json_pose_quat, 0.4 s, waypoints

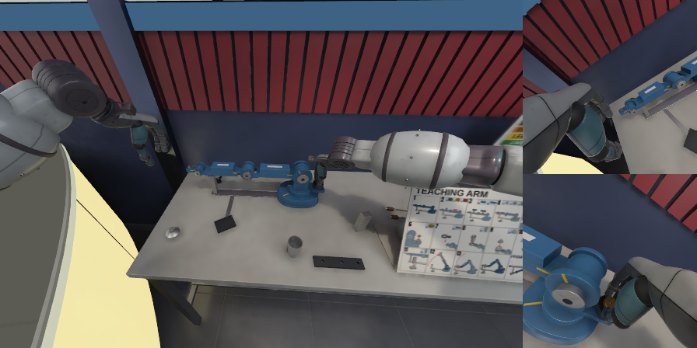R 798 -224 965, 2 2 -100, 99 -12 2, 22, tips 21 37 153, 30 80 154, 6 80 154. L 658 380 1173, 0 -1 -100, -100 0 0, 59, tips 22 -18 153, 30 -97 155, 6 -97 155. Base. Head 3 39. Camera 186 5 1482, 78 4 -63, 5 -100 0
{"right": {"position": [0.798, -0.224, 0.965], "rotation": [0.002, 0.747, 0.665, 0.014], "gripper": 0.022, "thumb": [0.021, 0.037, 0.153], "index": [0.030, 0.080, 0.154], "middle": [0.006, 0.080, 0.154]}, "left": {"position": [0.658, 0.380, 1.173], "rotation": [0.001, 0.708, -0.706, 0.003], "gripper": 0.059, "thumb": [0.022, -0.018, 0.153], "index": [0.030, -0.097, 0.155], "middle": [0.006, -0.097, 0.155]}, "base": [0.000, 0.000, 0.000], "head": [0.053, 0.681]}

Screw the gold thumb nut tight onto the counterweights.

{"right": {"position": [0.800, -0.224, 0.965], "rotation": [0.005, 0.832, 0.554, 0.014], "gripper": 0.007, "thumb": [0.023, 0.050, 0.150], "index": [0.030, 0.073, 0.152], "middle": [0.006, 0.077, 0.153]}, "left": {"position": [0.659, 0.380, 1.174], "middle": [0.006, -0.097, 0.154]}}
